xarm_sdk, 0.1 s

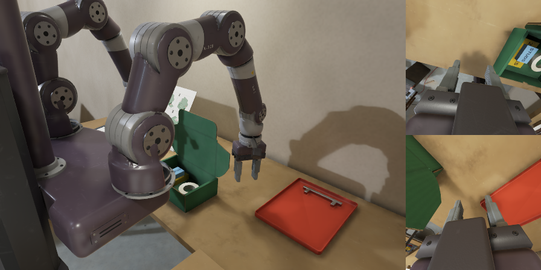R 441 -227 916, 0 0 -100, 80 -61 0, 49. L 365 219 946, 1 0 -100, 0 -100 0, 56. Base. Camera -229 -571 1396, 71 56 -41, 63 -78 2
right.set_servo_cartesian([441.0, -226.5, 915.8, 179.9, -0.1, 52.8])
right.set_gripper_position(447)
left.set_servo_cartesian([365.3, 219.3, 945.9, 179.9, -0.5, -0.1])
left.set_gripper_position(506)
base.move(0.0, 0.0, 0.0)

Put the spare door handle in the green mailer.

right.set_servo_cartesian([453.8, -218.5, 909.1, 179.6, -0.4, 45.2])
left.set_servo_cartesian([365.5, 219.2, 946.3, 179.9, -0.5, -0.1])
base.move(-0.1, 0.2, 0.0)
